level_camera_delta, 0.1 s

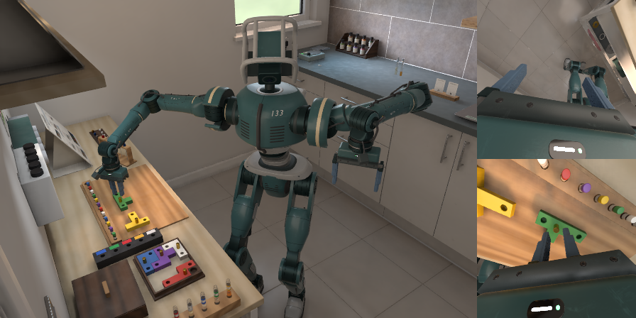R -559 936 1342, 0 100 0, -95 0 31, 26. L 319 658 946, 0 100 0, -92 0 40, 110. Base. Camera 1013, -2 51 86, 100 4 0

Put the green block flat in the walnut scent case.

R500517500 B500500500
